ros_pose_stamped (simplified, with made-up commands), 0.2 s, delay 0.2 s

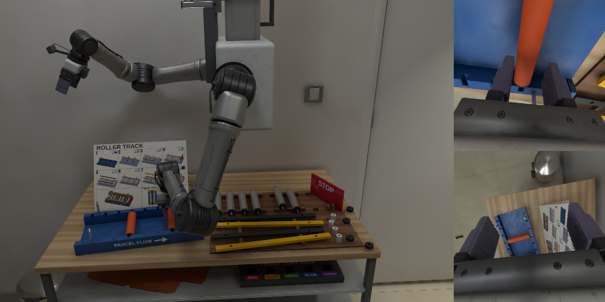R 635 -90 540, 50 0 -87, 0 -100 0, 94. L 276 62 78, 0 0 -100, -99 -14 0, 40. Base. Camera 95 1270 810, -2 -93 -37, -100 4 -3
right_pose: {position: {x: 0.6352, y: -0.0900, z: 0.5397}, orientation: {x: -0.966, y: 0.002, z: -0.258, w: 0.001}}
right_gripper: {position: 0.0940}
left_pose: {position: {x: 0.2761, y: 0.0622, z: 0.0783}, orientation: {x: 0.753, y: -0.657, z: 0.001, w: 0.001}}
left_gripper: {position: 0.0405}
base: {forward: 0.0000, left: 0.0000, turn_left: 0.000}

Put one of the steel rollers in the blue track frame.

right_pose: {position: {x: 0.6350, y: -0.0901, z: 0.5397}, orientation: {x: -0.966, y: 0.002, z: -0.258, w: 0.001}}
left_pose: {position: {x: 0.2159, y: 0.0286, z: 0.0875}, orientation: {x: 0.740, y: -0.673, z: 0.002, w: 0.000}}
left_gripper: {position: 0.0435}
base: {forward: -0.0001, left: 0.0000, turn_left: 0.000}
